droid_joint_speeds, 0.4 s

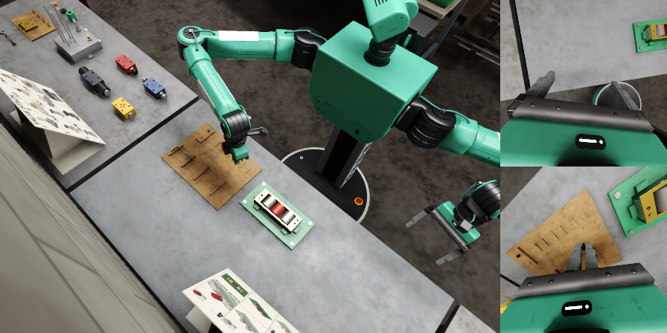R joints 95 46 -94 118 -87 89 -85, 497 -179 95, 0 -1 -100, 39 92 -1, 9. L joints 99 113 -79 140 -83 75 11, 359 439 196, 49 -15 -86, -31 -95 -1, 110. Torso joints 599. Base. Camera 917 257 1084, -38 -33 -86, -69 72 2

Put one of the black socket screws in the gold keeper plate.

[-0.04, -0.58, 0.05, -0.24, 0.00, -0.01, -0.88, 1.00, 0.00, 0.00, 0.00, 0.00, 0.00, -0.01, 0.00, 0.00, 0.002, 0.000, 0.000, 0.000]
